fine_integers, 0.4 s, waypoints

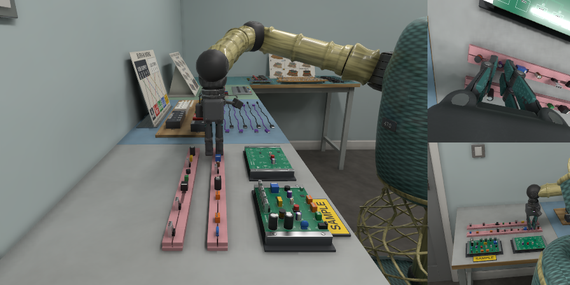R 689 -34 37, -1 0 -100, 6 100 0, 17. Camera 729 772 327, -5 -95 -32, -100 5 -1
68903,-3397,3656,-975,-31324,-21,1658

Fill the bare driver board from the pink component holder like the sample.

68903,-3397,3856,-978,-31327,-21,0
